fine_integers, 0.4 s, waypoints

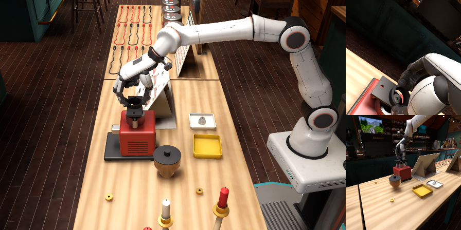R 760 -177 1027, 1 -1 -100, 99 -17 1, 50, tips 21 30 176, 34 102 178, 9 102 178, -14 58 86, -30 57 77. Base. Camera 884 919 1780, -20 -78 -60, -97 22 4
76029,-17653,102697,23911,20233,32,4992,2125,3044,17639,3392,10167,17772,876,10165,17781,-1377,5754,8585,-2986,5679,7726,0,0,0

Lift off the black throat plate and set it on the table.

74912,-12998,104740,23908,20231,43,3498,2315,5506,17122,3259,8995,17546,853,9107,17493,-1469,5904,8069,-2989,5836,7325,-13,2,2
